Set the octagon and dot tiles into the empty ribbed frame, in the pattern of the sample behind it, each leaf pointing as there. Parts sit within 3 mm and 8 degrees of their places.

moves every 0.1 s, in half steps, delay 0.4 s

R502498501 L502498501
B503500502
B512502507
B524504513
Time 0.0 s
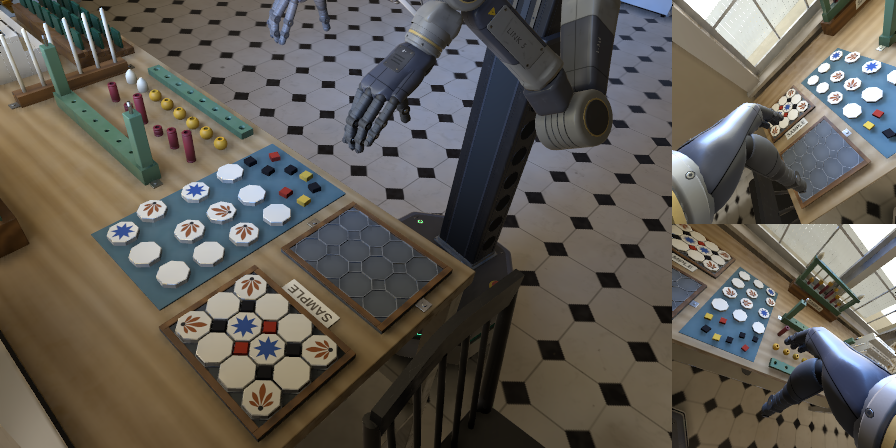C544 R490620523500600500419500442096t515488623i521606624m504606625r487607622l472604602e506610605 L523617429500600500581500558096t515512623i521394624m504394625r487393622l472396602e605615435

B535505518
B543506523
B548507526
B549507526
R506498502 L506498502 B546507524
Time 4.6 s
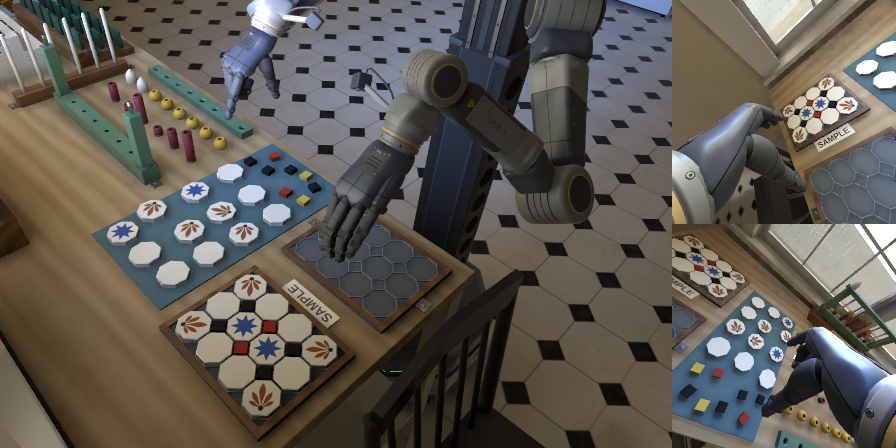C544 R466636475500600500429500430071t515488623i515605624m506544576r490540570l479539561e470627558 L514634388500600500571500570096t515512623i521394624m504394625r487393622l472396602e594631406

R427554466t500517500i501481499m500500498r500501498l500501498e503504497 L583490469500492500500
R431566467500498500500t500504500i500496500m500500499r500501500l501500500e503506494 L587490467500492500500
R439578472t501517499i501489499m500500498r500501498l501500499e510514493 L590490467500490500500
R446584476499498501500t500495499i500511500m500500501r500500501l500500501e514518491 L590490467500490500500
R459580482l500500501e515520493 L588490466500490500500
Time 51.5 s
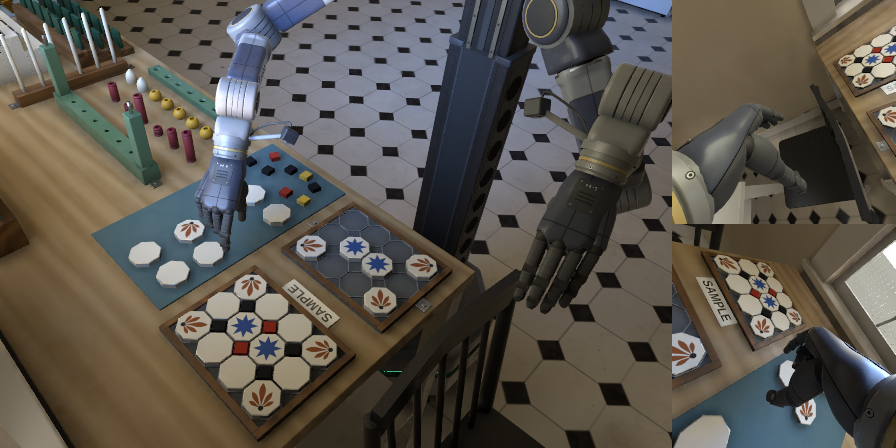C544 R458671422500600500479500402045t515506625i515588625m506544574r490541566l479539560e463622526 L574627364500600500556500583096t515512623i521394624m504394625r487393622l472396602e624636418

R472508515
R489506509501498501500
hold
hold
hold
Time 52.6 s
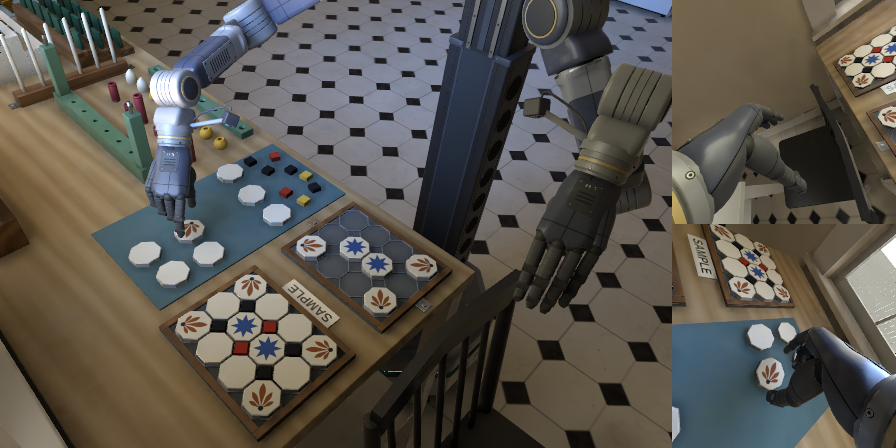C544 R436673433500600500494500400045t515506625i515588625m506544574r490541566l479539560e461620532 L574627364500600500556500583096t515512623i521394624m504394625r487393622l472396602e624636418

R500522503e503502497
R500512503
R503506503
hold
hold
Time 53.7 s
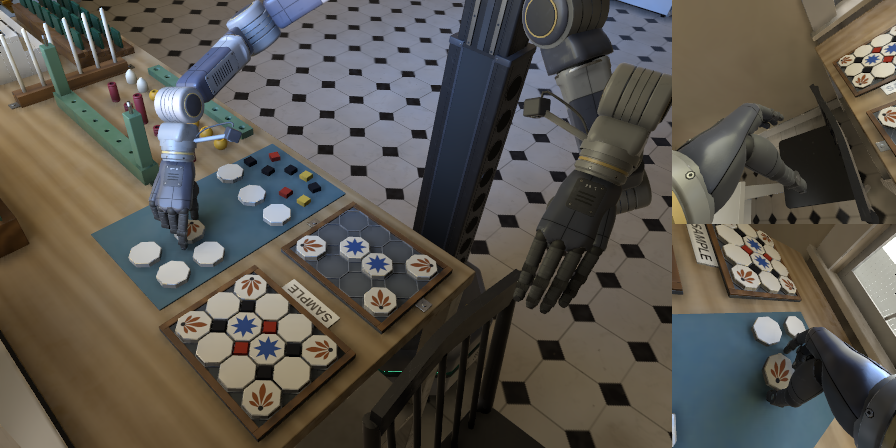C544 R437681432500600500493500400044t515506625i515587625m506544574r490541566l479539560e462623531 L574627364500600500556500583096t515512623i521394624m504394625r487393622l472396602e624636418

Rt501508499i502488499m500500497r500500497l501500497
Rt500510499i501489499m500500497
R500496503t500513499i501488499m500500497r500500497l501501497
R501480501m500500497r500500497
R509462503m500500497l500500498
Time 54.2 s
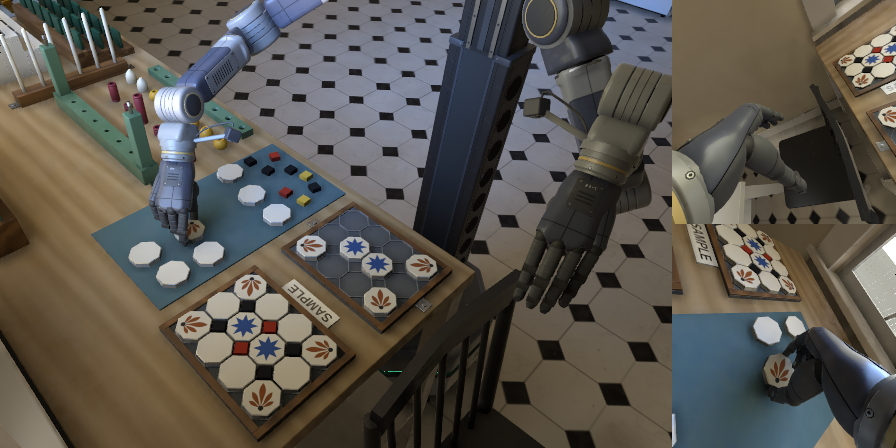C544 R437681432500600500493500400035t515511625i515579625m506544574r490541566l478539559e462623531 L574627364500600500556500583096t515512623i521394624m504394625r487393622l472396602e624636418

R537454508m500500497r500500497l500500498
R570454511
R594470515499498499500m500500497r500501497l500501498e505508530
R605486515e510514527
R609496516500496500500t501513499m500500497r499501498l500501498
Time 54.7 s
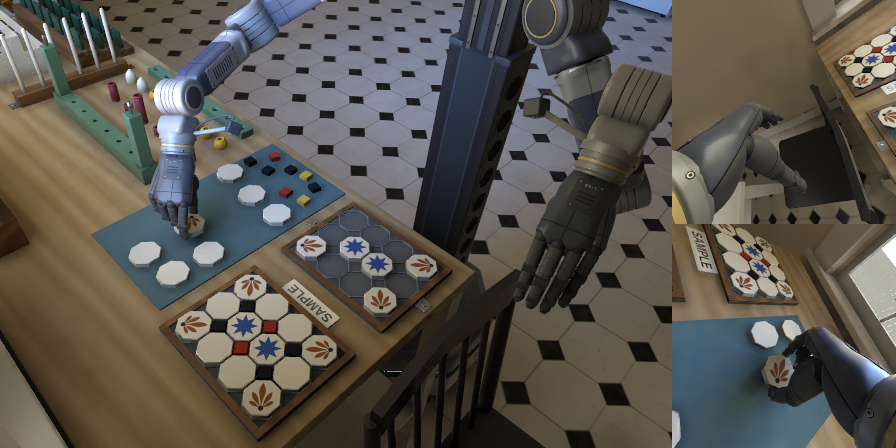C544 R438676432500600500493500400034t515512624i515578626m506544568r490540561l479540555e462622532 L574627364500600500556500583096t515512623i521394624m504394625r487393622l472396602e624636418

R609498516
R608500515501498499500
R608500515501498499500m500501499r500501499l500501499
R609498516500496500500e520524497
R609498516e520522491
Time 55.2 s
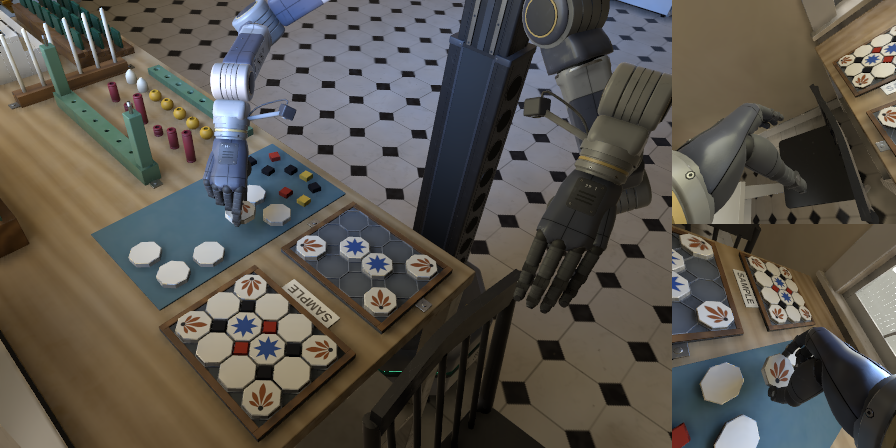C544 R465671436500600499495499400034t515512624i515578626m506544564r490541557l478541552e464625540 L574627364500600500556500583096t515512623i521394624m504394625r487393622l472396602e624636418

R608500515501498499500
R605502515501498499500
R596508515500498500500
R582514512500498500500
R557516510
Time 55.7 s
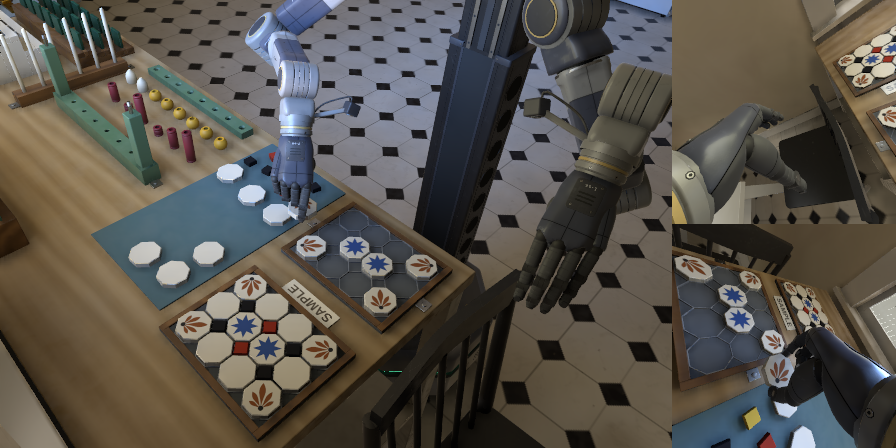C544 R492671439500600500497500400034t515512624i515578626m506545563r490542556l478542551e470633540 L574627364500600500556500583096t515512623i521394624m504394625r487393622l472396602e624636418

R534514508
R516508504
hold
Rt502512499i500488498r500501499
hold
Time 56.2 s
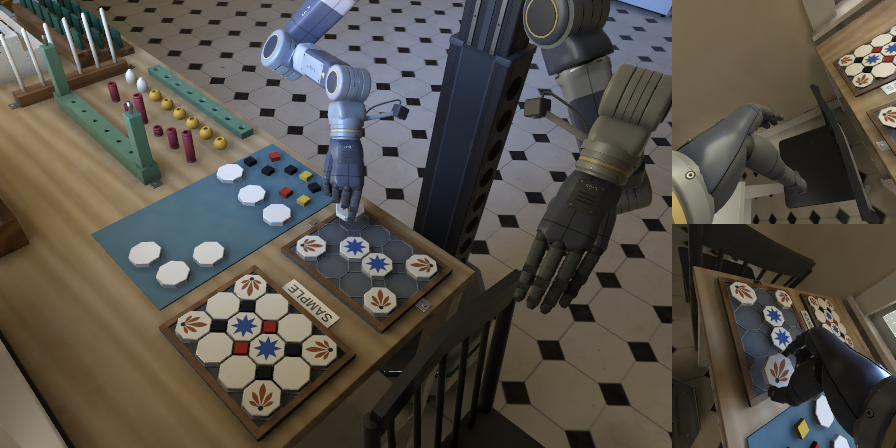C544 R516674442500600500498500400034t515512624i515578626m506545563r490542556l478542551e479640536 L574627364500600500556500583096t515512623i521394624m504394625r487393622l472396602e624636418

hold
hold
hold
R502506504
R503512503
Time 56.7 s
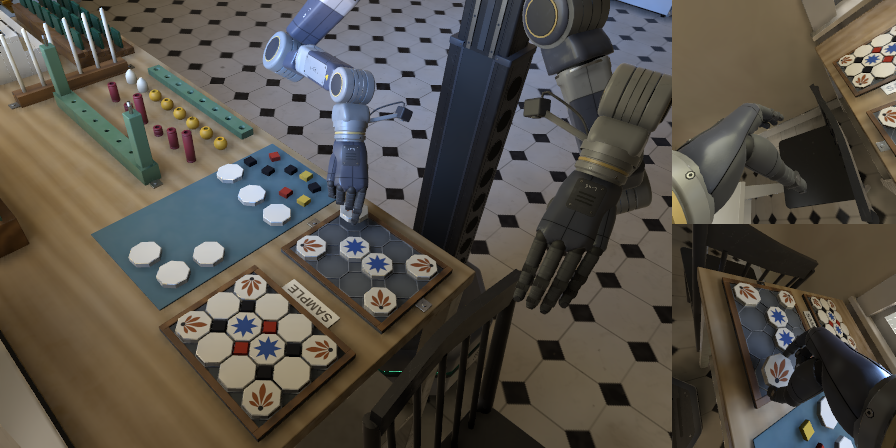C544 R517675442500600500499500400035t516512625i514578625m506545563r490543556l478542551e480641536 L574627364500600500556500583096t515512623i521394624m504394625r487393622l472396602e624636418

R503516503
R501518501
R500514503t499513499
R500508503t499509499i501491499
Rt500503500i501497500
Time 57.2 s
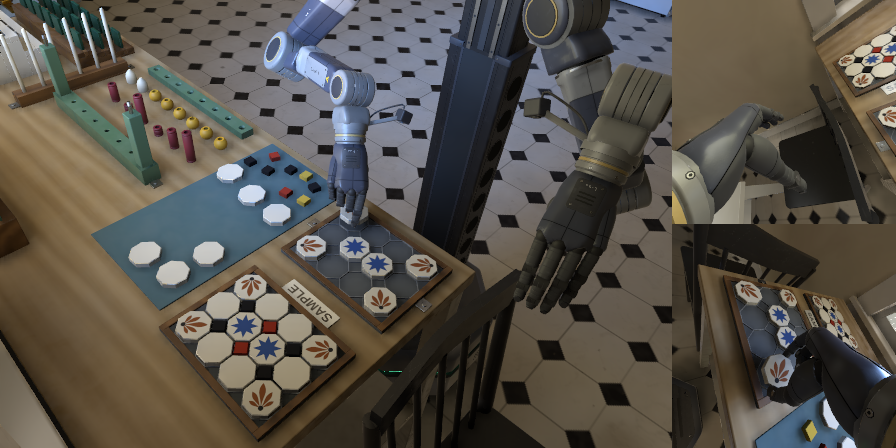C544 R518676443500600500499500400035t516512625i514578625m506545563r490543555l478542551e480641536 L574627364500600500556500583096t515512623i521394624m504394625r487393622l472396602e624636418

Rt501499500i500501500
R500500503t501498500i500502500
Rt501497500i500503500
Rt500496500i500504500
Rt499493500i500508500m500499505r500498504l500498504
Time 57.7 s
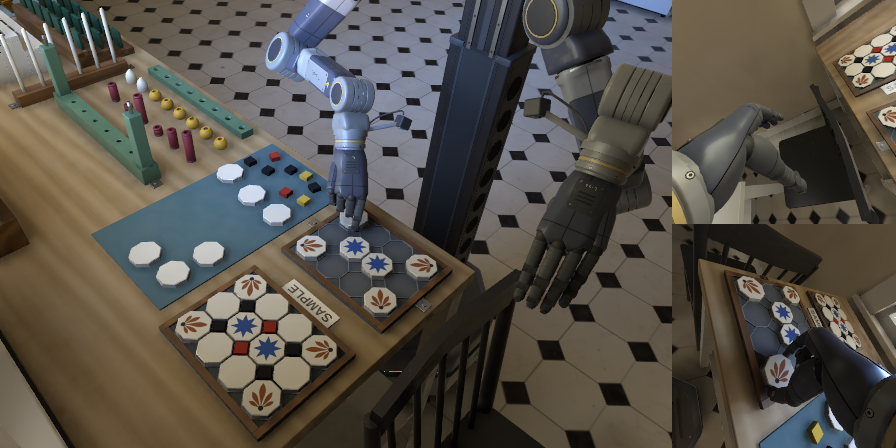C544 R518679443500600500499500400036t516511625i514578625m506545563r490543555l478542551e481642537 L574627364500600500556500583096t515512623i521394624m504394625r487393622l472396602e624636418

Rt499495500m500499506r500499503l500499503
Rt499499500i501504500m500500506r500498507l501498506
Rt499502500m500500506r500499504l501499503
R501496501m500499505l500500502
R500484503r500500502l500500502
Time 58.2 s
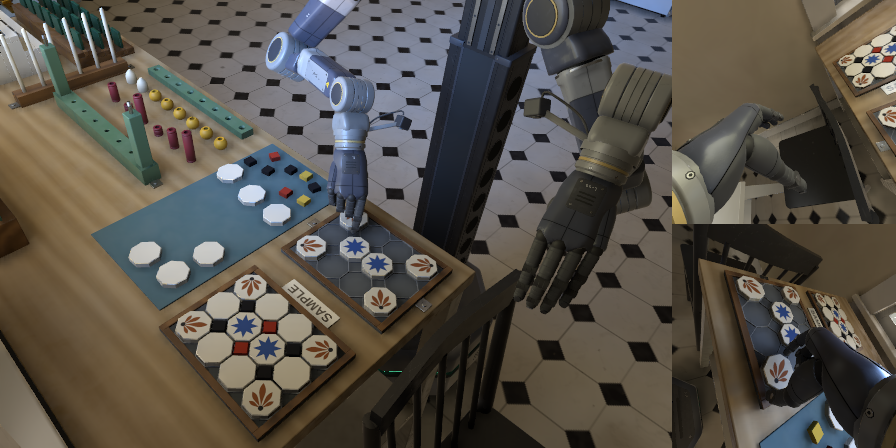C544 R518680443500600500499500400045t516505625i514586625m506544566r490542558l478541552e481642537 L574627364500600500556500583096t515512623i521394624m504394625r487393622l472396602e624636418

R494470503499498499500m500500502
R468462505r500500502e470478502
R438464507500496500500r500500502l501500502
R417474509500494500500
R407488510500494500500
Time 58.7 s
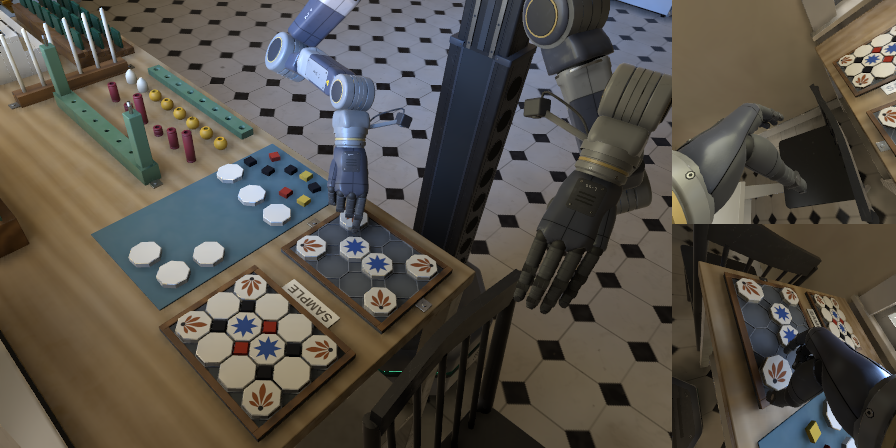C544 R518677443500600500499500400045t515506625i515588625m506543573r490541563l478540557e481642537 L574627364500600500556500583096t515512623i521394624m504394625r487393622l472396602e624636418

R403496509500494500500
R404500510500494500500
R415504510499496501500
R431508509499496501500
R452510504
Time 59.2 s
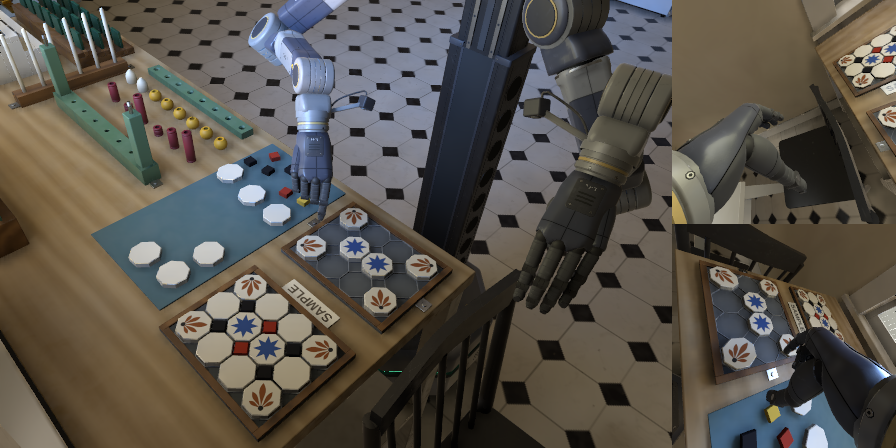C544 R498671444500600500503500400045t515506625i515588625m506544574r490541566l479539559e472634542 L574627364500600500556500583096t515512623i521394624m504394625r487393622l472396602e624636418

R470508505e493488504
R489506503
R497502503
hold
hold
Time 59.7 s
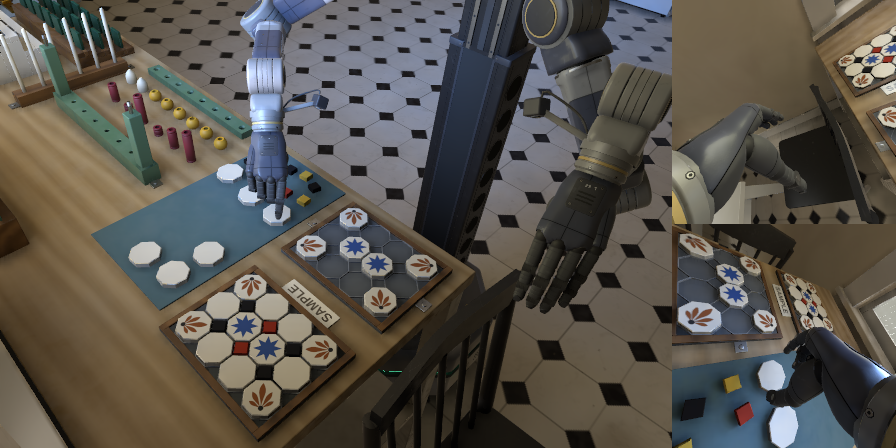C544 R479673446500600500507500400045t515506625i515588625m506544574r490541566l479539559e467628549 L574627364500600500556500583096t515512623i521394624m504394625r487393622l472396602e624636418

hold
R503512500500502500500
R504524501
R504528501
R503528503500502500500
R500522503
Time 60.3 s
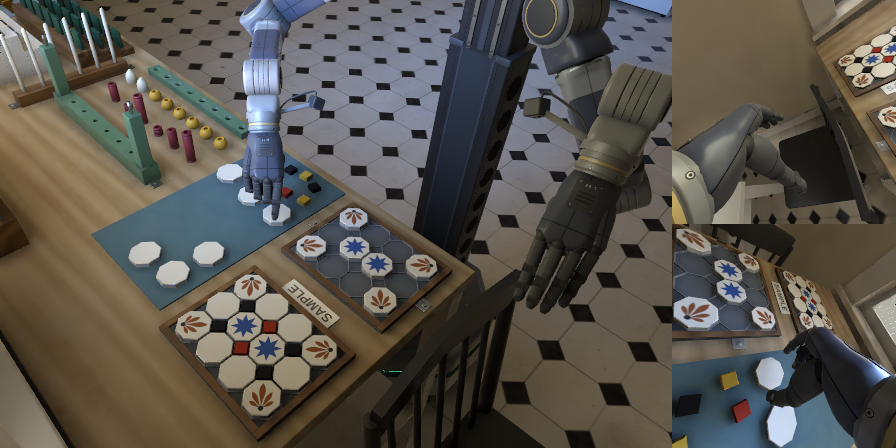C544 R478673446500600500507500400045t515506625i515588625m506544574r490541566l479539559e467627549 L574627364500600500556500583096t515512623i521394624m504394625r487393622l472396602e624636418

R500514503
hold
hold
Rt500503500i500496500
Rt500511500i500488500
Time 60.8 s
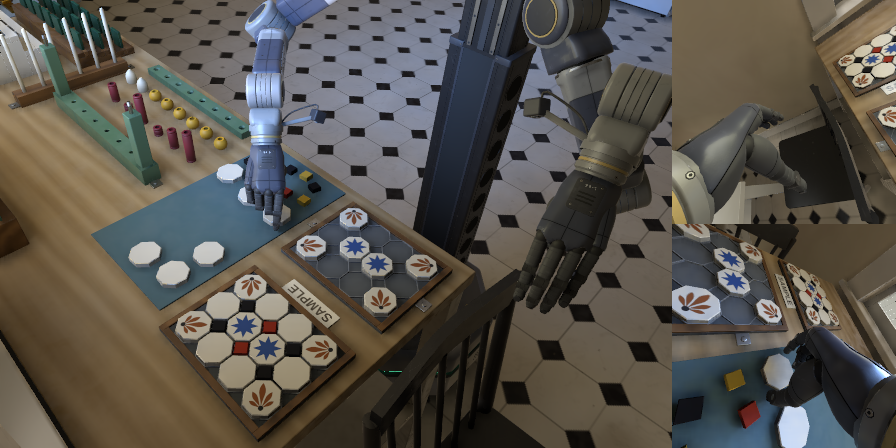C544 R478681446500600500505500400045t515506625i515588625m506544574r490541566l479539559e469630550 L574627364500600500556500583096t515512623i521394624m504394625r487393622l472396602e624636418

Ri500489500
Rt500501500i500498500
Rt500504500i500496500m500500498r500500499l500500499
Rt501509499i501491499m500500497r500500497l500500497
R501496501t501510499i501490499m500500497
R501480501t501512498i501488498m500500497r500500497l501500497
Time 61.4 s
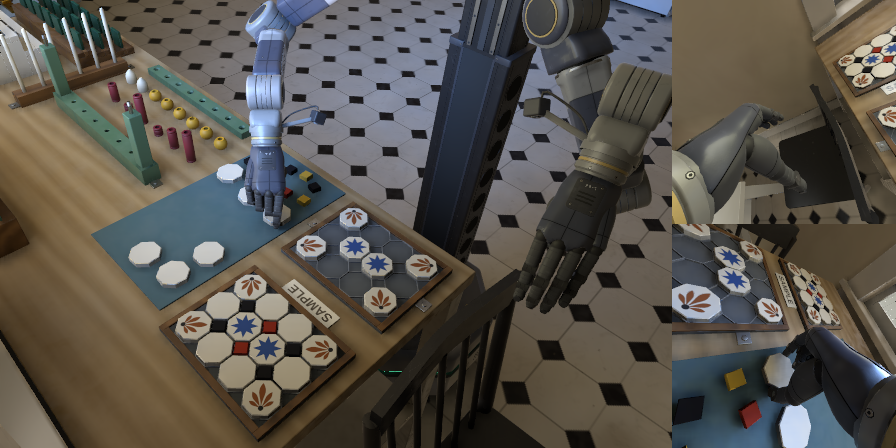C544 R478681446500600500505500400035t515512625i515581626m506544574r490541566l479539559e470630550 L574627364500600500556500583096t515512623i521394624m504394625r487393622l472396602e624636418

R506462494t500513498i501488498m500500497r500500497l501501498
R526454473m500500497l501501498
R548456447500502500500i501488499m500500497r500500497l500500498e480490431
R564470428e487494410
R572486419500504500500t501512499m500500497r500501497l500500498e502500400
R576496418e512502398
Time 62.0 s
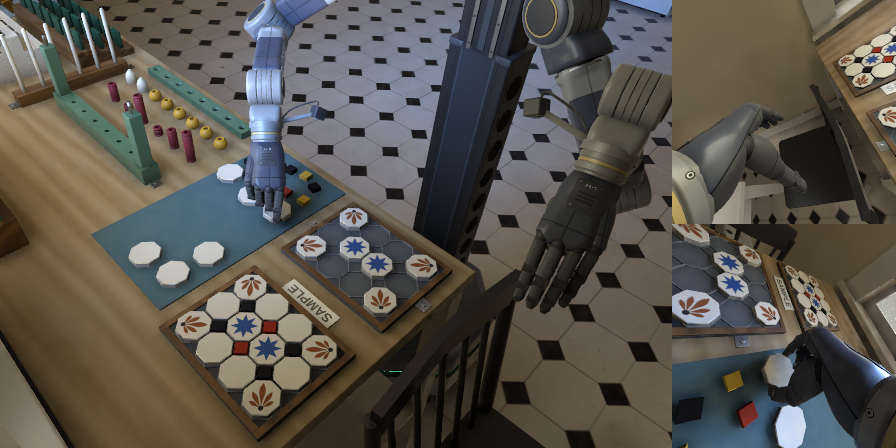C544 R479677445500600500505500400033t515513624i515579625m506544570r490541562l479540556e469629549 L574627364500600500556500583096t515512623i521394624m504394625r487393622l472396602e624636418

R575500419500504500500m500500497l500501498e518498398
R572500419m500501498r499501498e525492399
R572500419497504500500e532488403
R566506428497504500500e535488414
R557514438e537490430
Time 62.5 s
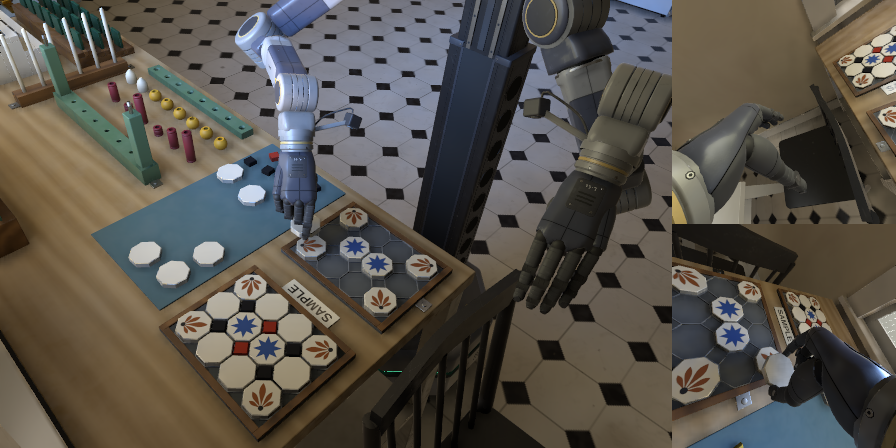C544 R496671426500600501503501400033t515513624i515579625m506544565r490541558l479540553e467628525 L574627364500600500556500583096t515512623i521394624m504394625r487393622l472396602e624636418

R539514457e530494451
R522514477e519498474
R508508491497502500500
hold
hold
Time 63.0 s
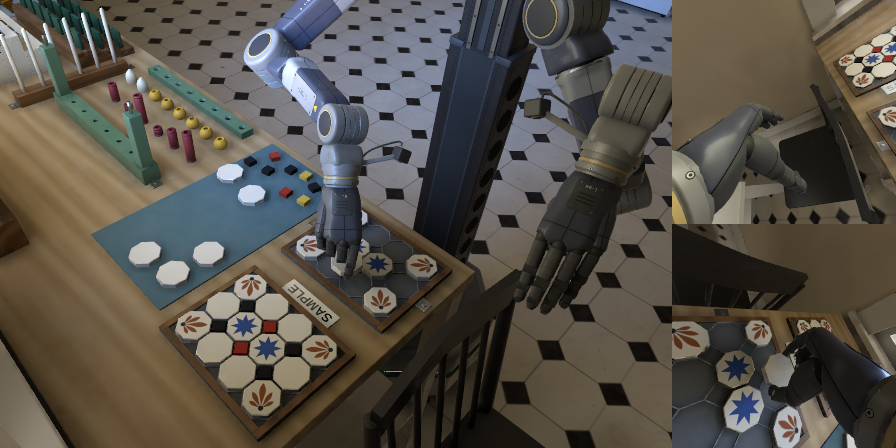C544 R514673404500600501500501400034t515513624i515579625m506545563r490542556l478541551e476625500 L574627364500600500556500583096t515512623i521394624m504394625r487393622l472396602e624636418

hold
hold
hold
hold
R499506504
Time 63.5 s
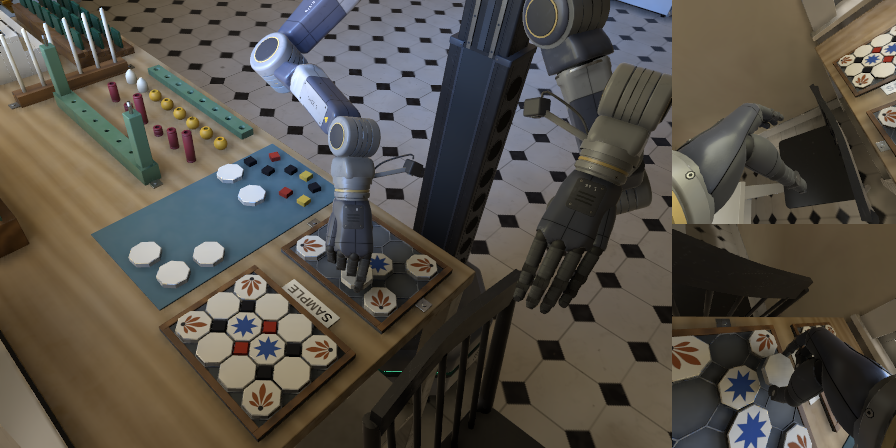C544 R517675401500600500499500400034t515513624i515579625m506545563r490542556l478541551e479625496 L574627364500600500556500583096t515512623i521394624m504394625r487393622l472396602e624636418

R500512506500502500500
R502516504
R501516501
R500512503
R500508503t501509499i501491499r500501500l500501500
Rt500503500i500497500
Rt500499500i500501500r500499500l500499500
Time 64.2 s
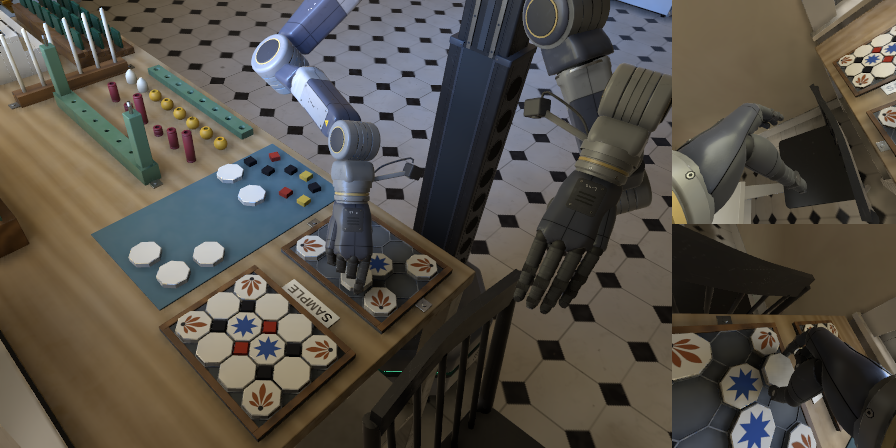C544 R517677401500600500498500400034t515513624i515579625m506545563r490542556l478541551e479626497 L574627364500600500556500583096t515512623i521394624m504394625r487393622l472396602e624636418

R500498503t500498500i500502500r500499500l500499500
Rt500497500i500503500
Rt500496500i500504500
Rt500495500i500506500m500499505r500499504l500500503
Rm500498507r500499503l501499503
